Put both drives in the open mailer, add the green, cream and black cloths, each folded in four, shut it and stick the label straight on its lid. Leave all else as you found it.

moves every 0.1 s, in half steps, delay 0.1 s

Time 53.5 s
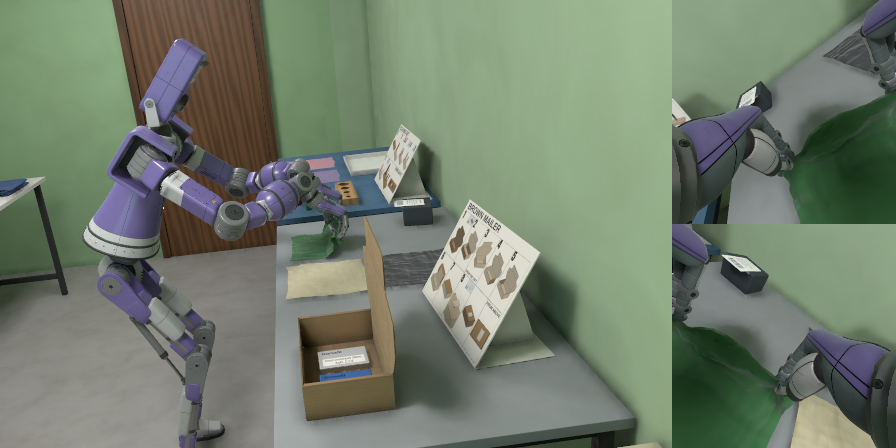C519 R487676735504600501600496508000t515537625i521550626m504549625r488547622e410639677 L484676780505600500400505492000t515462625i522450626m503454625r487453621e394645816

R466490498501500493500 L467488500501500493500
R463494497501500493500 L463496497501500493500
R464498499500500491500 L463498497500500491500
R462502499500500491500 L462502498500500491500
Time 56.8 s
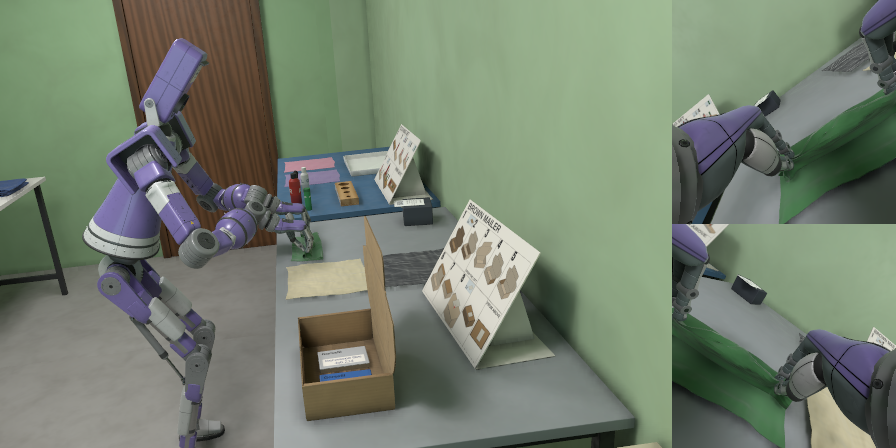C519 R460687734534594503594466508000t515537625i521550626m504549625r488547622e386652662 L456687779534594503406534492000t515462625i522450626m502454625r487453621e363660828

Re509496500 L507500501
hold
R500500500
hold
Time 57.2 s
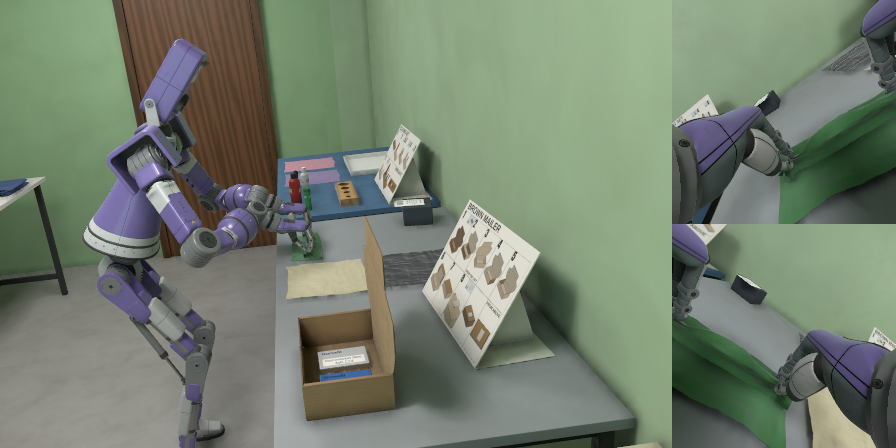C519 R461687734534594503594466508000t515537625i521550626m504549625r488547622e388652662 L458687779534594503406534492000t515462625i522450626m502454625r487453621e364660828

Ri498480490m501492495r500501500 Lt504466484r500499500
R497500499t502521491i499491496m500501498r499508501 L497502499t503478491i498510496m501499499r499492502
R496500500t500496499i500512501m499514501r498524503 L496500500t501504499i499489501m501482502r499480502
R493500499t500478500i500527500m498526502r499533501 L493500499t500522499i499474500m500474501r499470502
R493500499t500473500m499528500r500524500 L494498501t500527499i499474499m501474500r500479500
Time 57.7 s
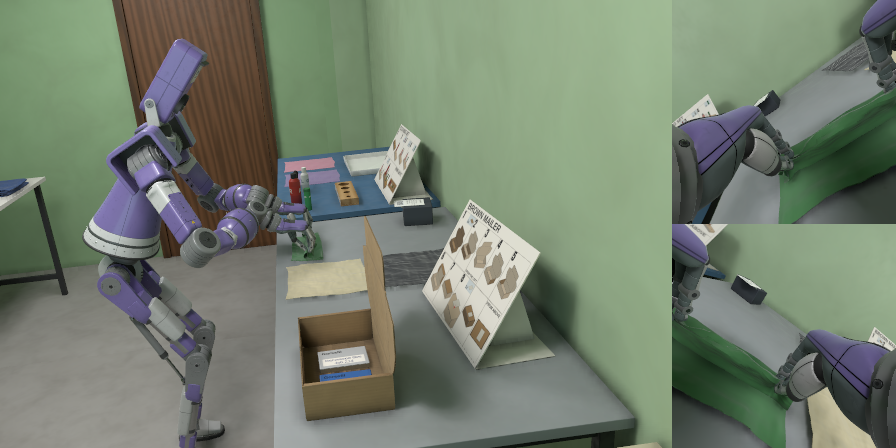C519 R460687734534594503594466508002t515539623i521554626m504556625r486561624e387652662 L457687779534594503406535492000t515461624i522446626m503445626r486441623e363660828

R493500499t500478500i500516499m500519499r502511498 L493500499t500523500i499482499m501486499r502490498
R494500501t500491500i500509499m500508499r501503498 L494500501t500509500i500491499m501490499r501493498
R494500501t500499500i500504500 L494500501r501495499
R494500501 L494500501m500496500
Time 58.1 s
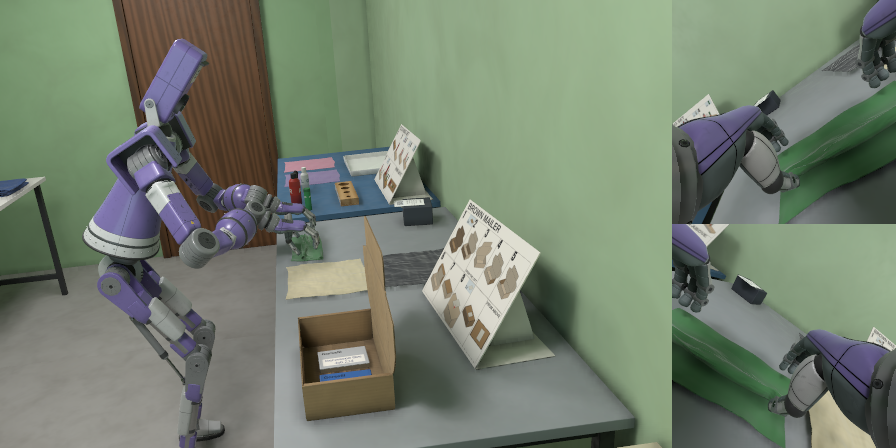C519 R459687734534594503594466508049t515514624i521576625m504580625r487578622e387652662 L456687779534594503406535492047t515486624i521423625m504425625r488425622e362660828

R493498499 L493500499
L493500499
R496498500 L493498499
R494500501 Le501494506
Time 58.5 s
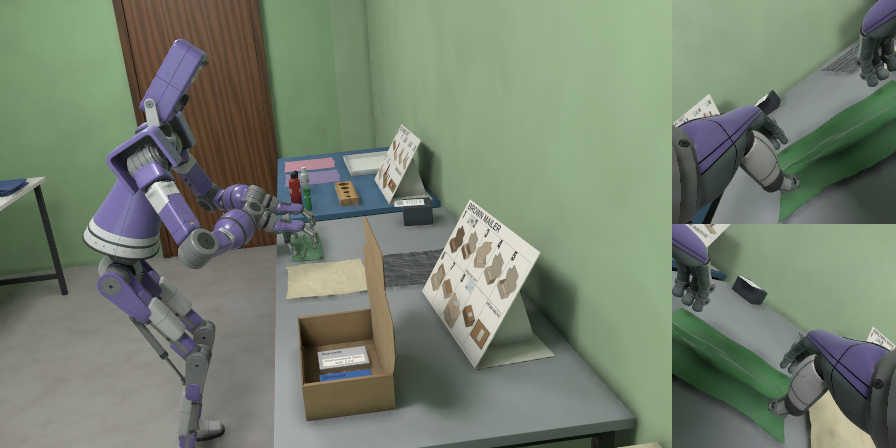C519 R458686734534594503594466508050t515514624i521579626m504580625r487579621e386652661 L455687779534594503406535492050t515486624i521420625m504421625r488421622e361661829

R493500499 L496500500
R493500499 L496500500
R494500501 L492500497
R494500501 L493498499
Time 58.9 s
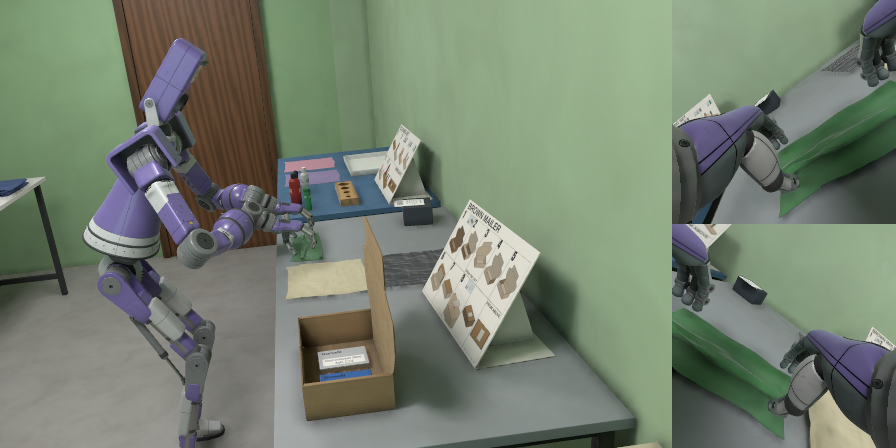C519 R457686734534594503594466508050t515514624i521579626m504580625r487579621e385652661 L454687779534594503406534492050t515486624i521420625m504421625r488421622e361660829

R494500501 L493500499
R493500499 L494500501
hold
hold
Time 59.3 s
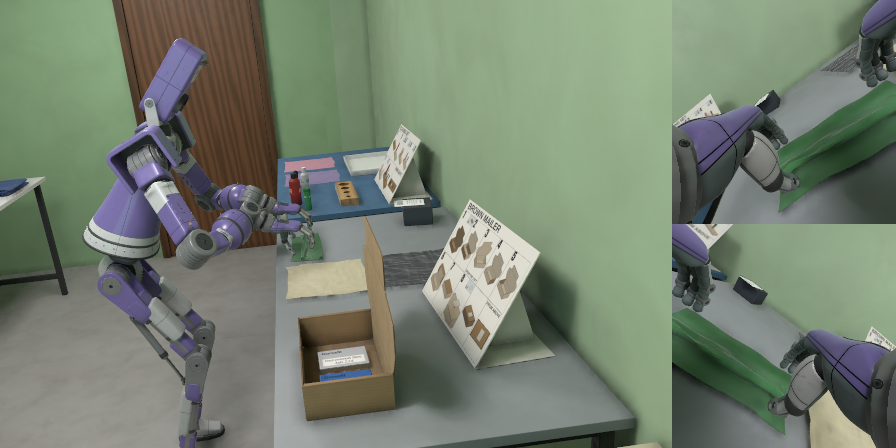C519 R455686734534594503594466508050t515514624i521579626m504580625r487579621e384653660 L452686779534594503406535492050t515486624i521420625m504421625r488421622e360660830

hold
R501500502499500503500t500495500i500505500m500505500r500506500 L501500497500500504500t500505500i500495500m500494500r500494500
R501498502499500507500t500490500i500510500m500510500r500510500 L501500497499500507500t500510500i500490500m500490500r500490500
R503498503499500512500 L501498497499500512500i500491500
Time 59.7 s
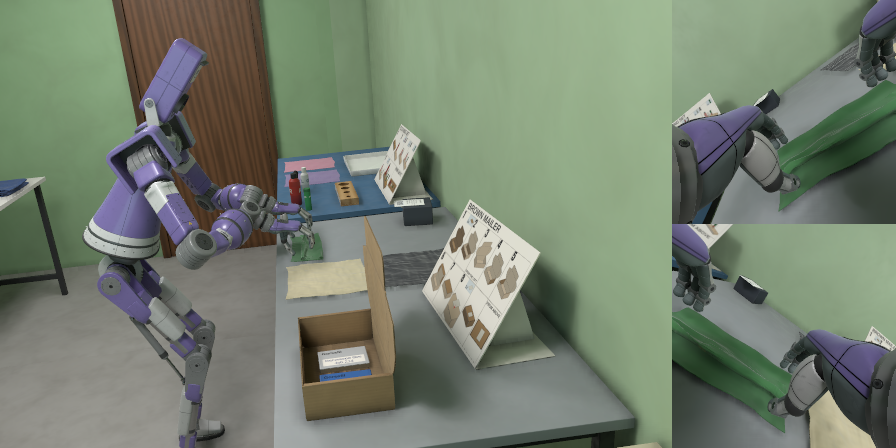C519 R455686734533594503594467508055t515512624i521582626m504582625r487582622e385652661 L452686778533594503406533492055t515488624i521418625m504418625r488418622e360660830

R503500503500500515500 L501500497498500516500
R502500504499500518500 L501498497499500518500r500498500
R503500503498500521500 L503498497498500521500
R503500503497500523500 L503500497499500522500
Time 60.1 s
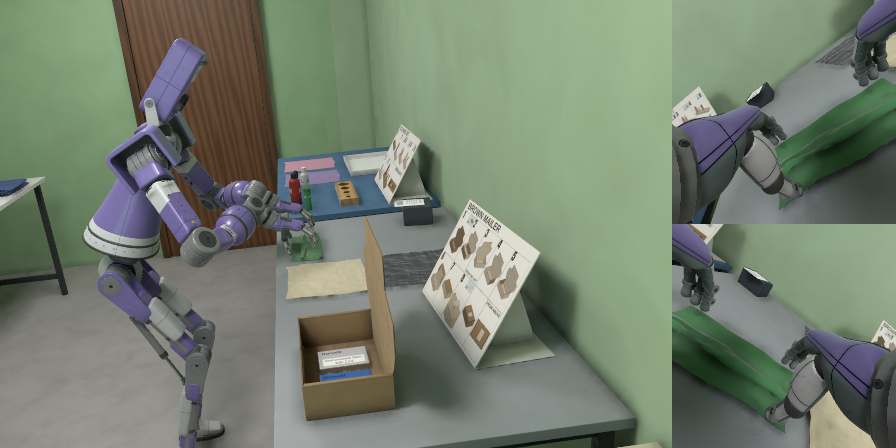C519 R455686734522597502597477508070t515505624i521589626m504590625r487589622e388652662 L452686778523597502403523492070t515496624i521411625m504411625r488411622e364659829

R503500503497500523500 L503500497497500523500
R503502503498500521500 L501502497498500521500
R503502503498500521500e525488511 L502500499498500521500
R503504501497500523500 L503504501499500522500
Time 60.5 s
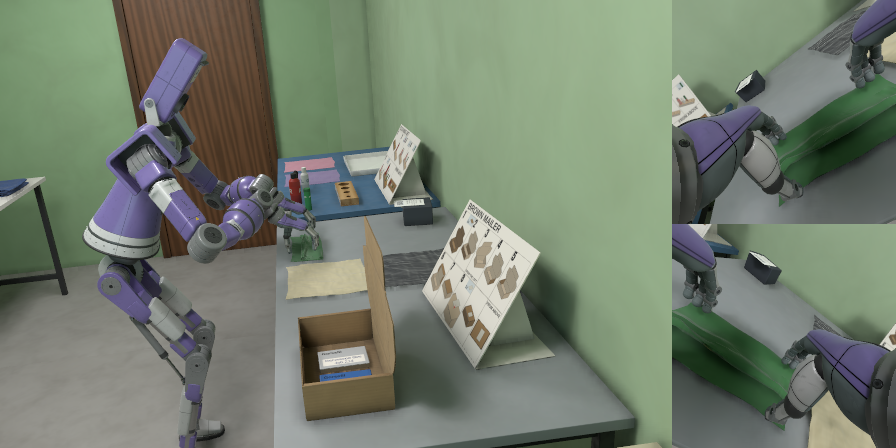C519 R455687735507600501599493508070t515505624i521589626m504590625r487589621e392650665 L451687777507600501401507492070t515496624i521411625m504411625r488410622e370658826

R503506501497500523500 L503506501497500523500
R503510501498500521500 L503508501498500521500
R502510499498500516500 L503508501498500516500
R502506499499500512500 L502506499499500512500
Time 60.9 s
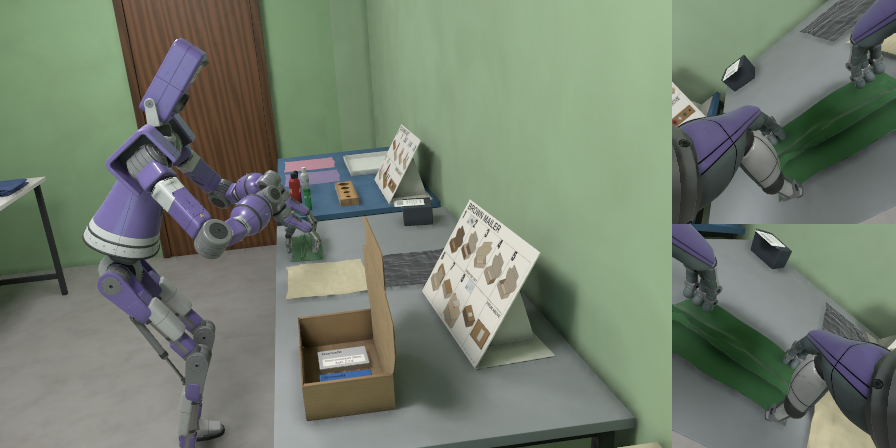C519 R455689735490600499599510508070t515505624i521589626m504590625r487589621e397648668 L452688777491600499401491492070t515496624i521411625m504411625r488410622e376656824

R502504499500500509500 L500506500498500510500
hold
R500502500
hold
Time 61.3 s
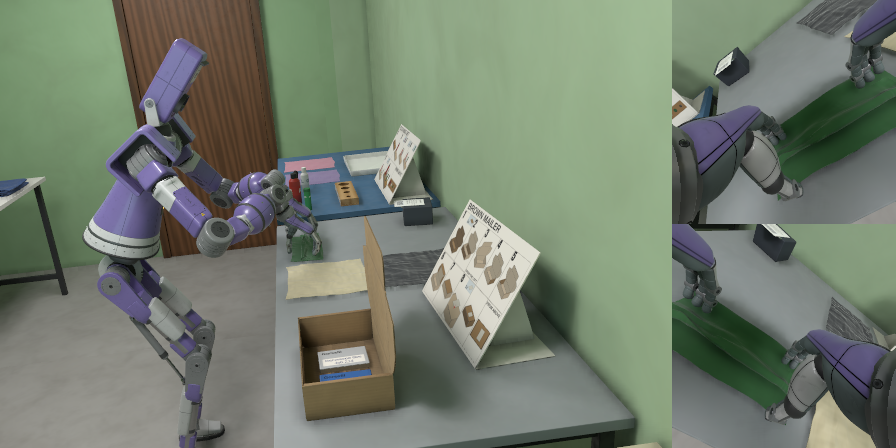C519 R455689735486599499599514508070t515505624i521589626m504590625r487589621e398648669 L451689777486599498401486492070t515496624i521411625m504411625r488410622e377656823

hold
R497502499 L497500499
R493502499 L495502498
R488500499 L488502499
R486500498 L485500500
R484500498 L482500499
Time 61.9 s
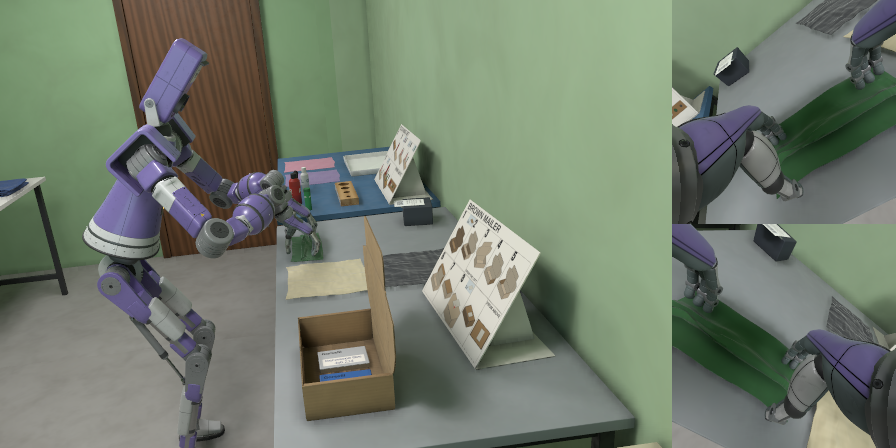C519 R453689735486599499599514508070t515505624i521589626m504590625r487589621e397648668 L450689777486599498401486492070t515496624i521411625m504411625r488410622e376656824

R482500499 L481500497e493500510
R480500500 L481500497
R479500498 L481500497
R479500498 L479502498
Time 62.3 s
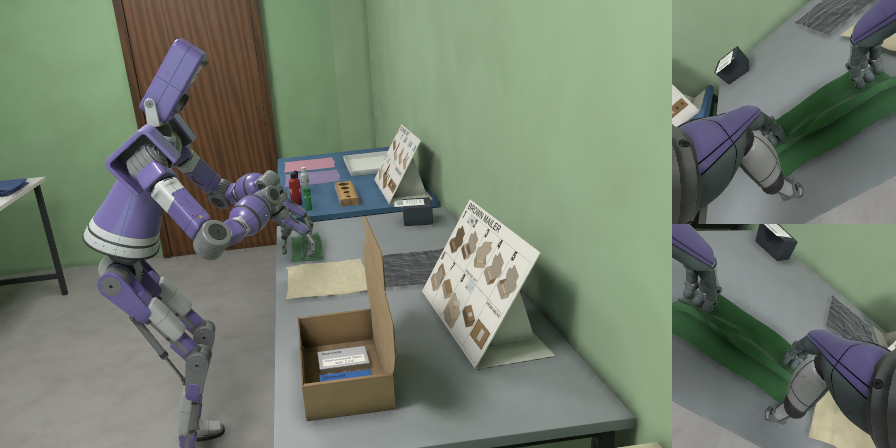C519 R450689735486599499599514508070t515505624i521589626m504590625r487589621e395649667 L446689777487599498401486492070t515496624i521411625m504411625r488410622e374657825

R479500498 L479500498
R479500498 L479500498
R479500498 L479500498
R481500497 L479500498
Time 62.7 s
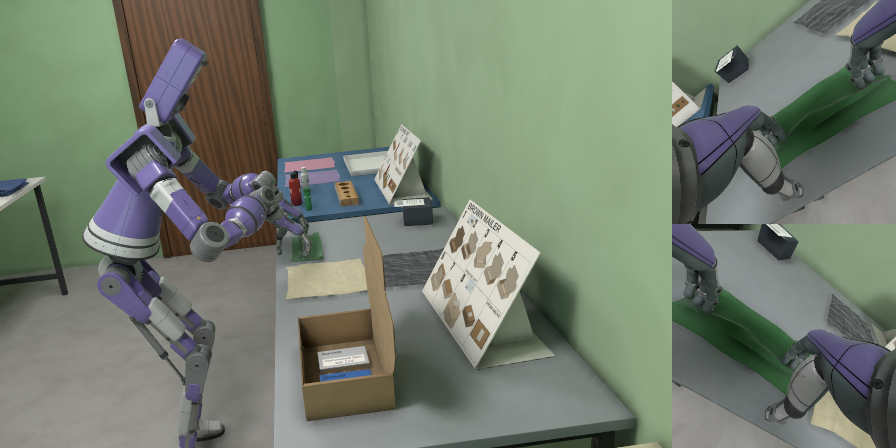C519 R446689734486599499599514508070t515505624i521589626m504590625r487589621e394650666 L442689776486599498401486492070t515496624i521411625m504411625r488410622e372657826

R481500497 L479500498
R482498499 L482500499
R484498498 L486500498
R488500499 L488500499
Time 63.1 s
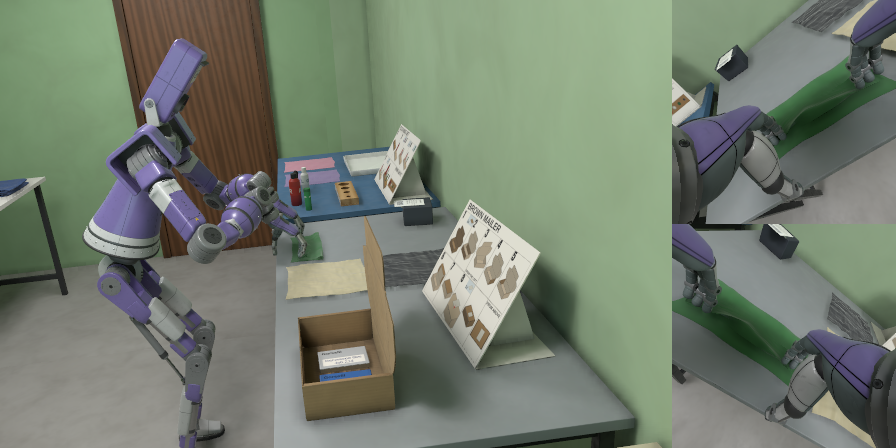C519 R442689734486599499599514508070t515505624i521589626m504590625r487589621e392650664 L438689776487599498401486492070t515496624i521411625m504411625r488410622e369658827

R493500499 L491500500
R496500500
hold
hold
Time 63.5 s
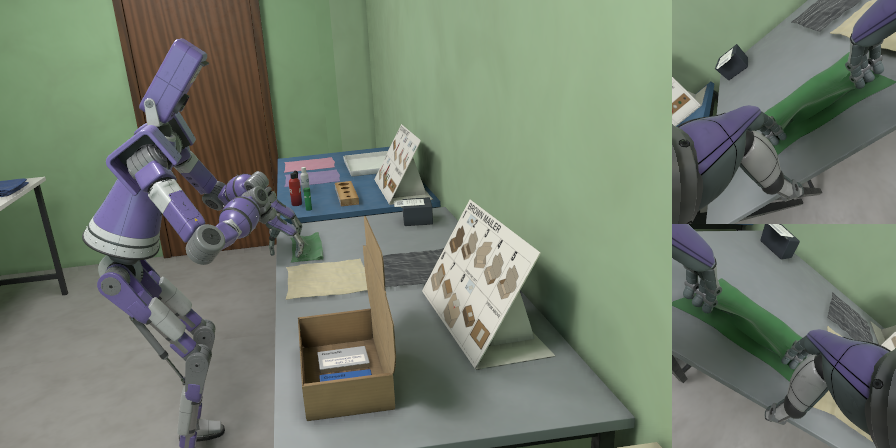C519 R440689734486599499599514508070t515505624i521589626m504590625r487589621e391651664 L437689776486599499401486492070t515496624i521411625m504411625r488410622e368658827

hold
R496496500 L496494500
R493490499e505494496 L491488500
R491480500e506492495 L490482498
R493474499e508492499 L493476499
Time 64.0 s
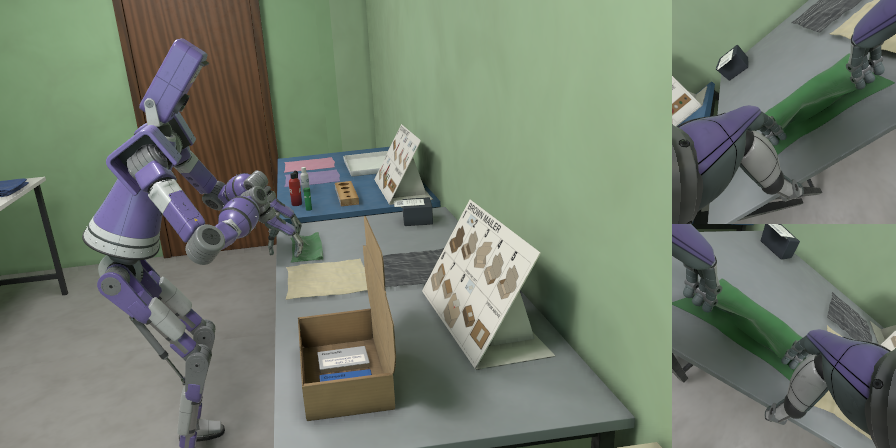C519 R439688733486599499599514508070t515505624i521589626m504590625r487589621e392650663 L435687776486599498401486492070t515496624i521411625m504411625r488410622e368658828

R500466500e512490503 L502466499
R512460501 L512460501
R521464504 L521466502
R525478502 L525478502
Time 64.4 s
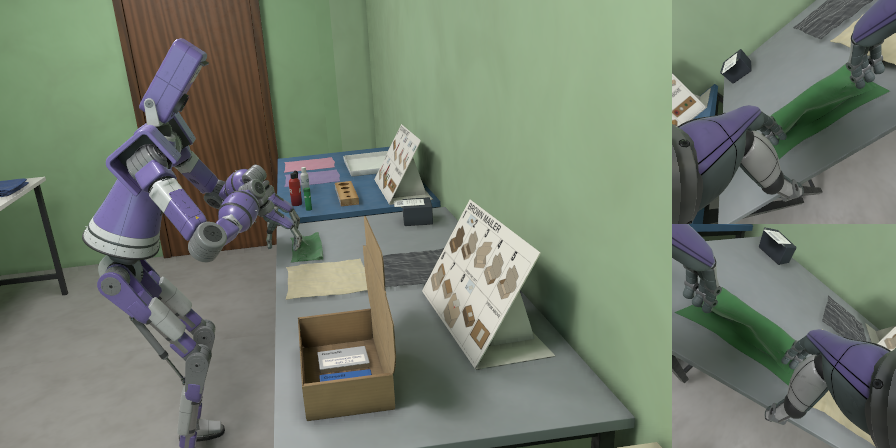C519 R440680734486599499599514508070t515505624i521589626m504590625r487589621e395648664 L436680776487599498401486492070t515496624i521411625m504411625r488410622e372657827

R529488502 L532488503
R534496502 L534496502
R537500503 L537500503
R535500504 L535500504
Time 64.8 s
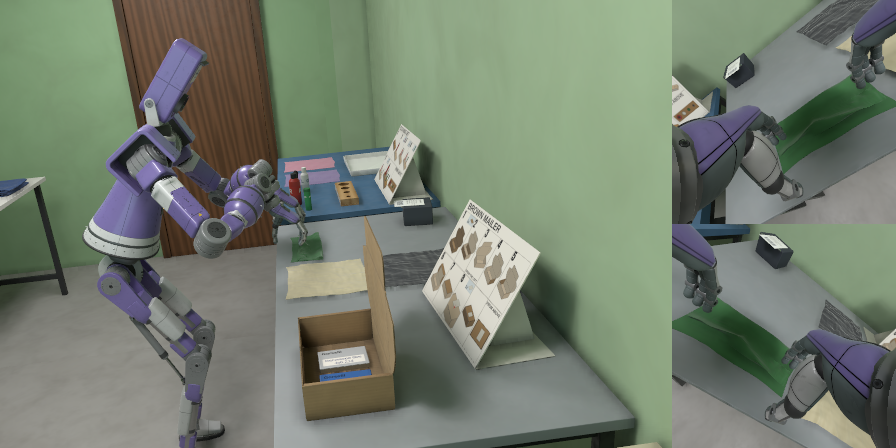C519 R446678734486599499599514508070t515505624i521589626m504590625r487589621e398646666 L443678776486599499401486492070t515496624i521411625m504411625r488410622e377655825

R528500503 L530500504
R522500501 L521500502
R512500501 L511500500
hold
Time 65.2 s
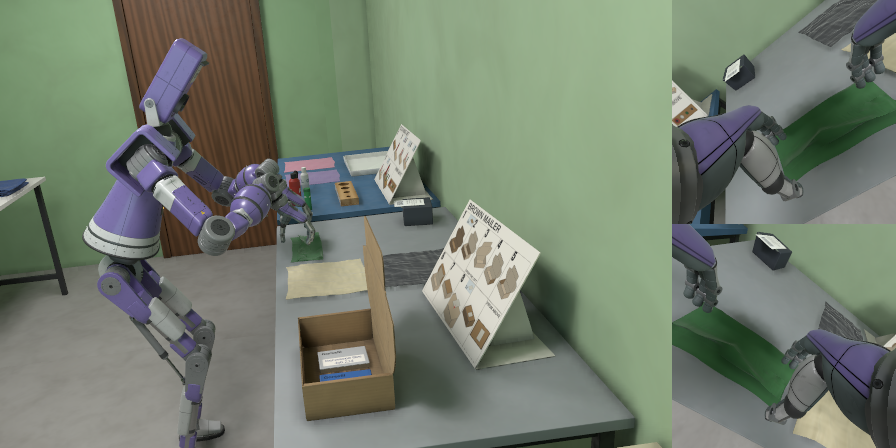C519 R452678734486599499599514508070t515505624i521589626m504590625r487589621e399646668 L448678777486599499401486492070t515496624i521411625m504411625r488410622e379654824

R500500500
hold
Rt500503500i500498500m500497500r500497500 Lt500497500i500503500m500503500r500502500
R504500500t500509500i500492500m500492500r500491500 L505500502t500491500i500509500m500508500r500508500
R512500501499500498500t500513500i500489500m500488500r500488500 L512500501501500497500t500488500i500513500m500512500r500512500
